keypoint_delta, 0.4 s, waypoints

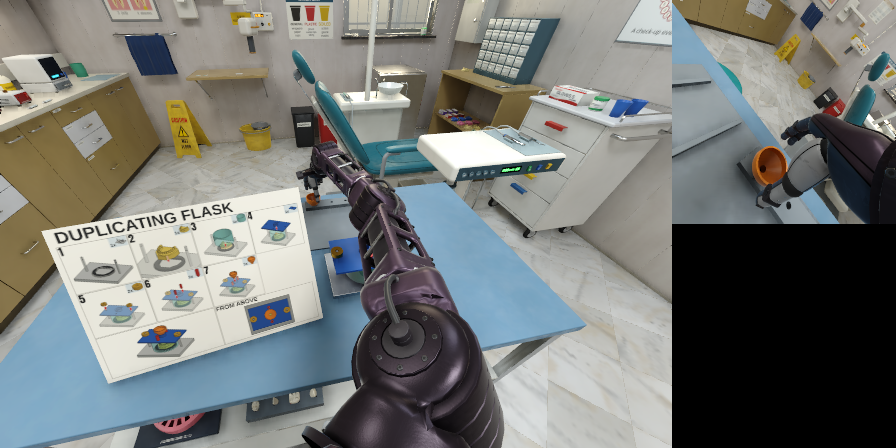R -80 463 687, 0 100 0, -44 0 90, 71, tips 13 -3 105, 20 81 106, 5 81 105, -8 34 56, -18 33 50. Base. Head -57 41. Camera 530, 0 66 75, 100 0 0

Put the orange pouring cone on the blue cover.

R499508501495499510505499490t500504500i500494500m500492500r500500500l501500499 B500500500
